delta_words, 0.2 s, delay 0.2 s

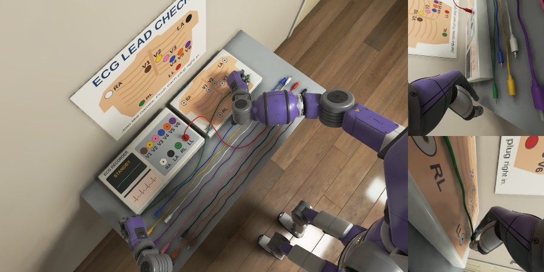R 153 999 538, 57 57 59, -68 -8 73, 1, tips 15 35 124, 17 57 125, 7 44 64, -10 42 57. L -275 994 -28, -70 71 -5, 9 2 -100, 5, tips 15 -32 124, 16 -62 125, 6 -43 74, -10 -40 66. Base. Camera 1054, -1 96 29, 100 1 0

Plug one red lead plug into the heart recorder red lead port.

R up 7 tipaway 0 close 1t502512497i501490496m500501499r500501499 L right 0 close 1t500500500i499501500m500500500r500500500 B500500500
